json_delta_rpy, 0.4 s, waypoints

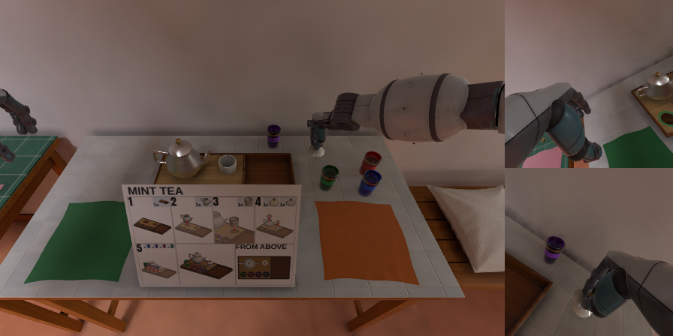R 811 -238 97, 1 0 -100, 100 3 1, 5, tips 22 43 153, 30 65 154, 6 71 155. L 557 537 343, -1 -1 -100, -99 -13 1, 70, tips 22 -13 154, 30 -103 154, 6 -103 154. Base. Head 0 49. Camera 134 0 724, 66 0 -75, 0 -100 0

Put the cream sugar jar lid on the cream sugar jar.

{"right": {"position": {"x": -19.9, "y": 94.4, "z": 19.4}, "rotation": {"roll": 0.0, "pitch": -0.3, "yaw": 2.3}, "grip": 0.00, "thumb": {"thumb_x": 2.0, "thumb_y": 17.0, "thumb_z": -6.0}, "index": {"index_x": 0.0, "index_y": -9.8, "index_z": -4.2}, "middle": {"middle_x": 1.0, "middle_y": -9.0, "middle_z": -4.0}}, "left": {"position": {"x": 0.4, "y": -0.3, "z": 0.7}, "rotation": {"roll": 0.0, "pitch": -0.1, "yaw": 0.0}, "thumb": {"thumb_x": 0.0, "thumb_y": 0.3, "thumb_z": 0.0}, "index": {"index_x": 0.0, "index_y": 0.6, "index_z": 0.0}, "middle": {"middle_x": 0.0, "middle_y": -0.2, "middle_z": 0.0}}, "base": {"forward": -0.1, "left": 0.1, "turn_left": 0.0}}
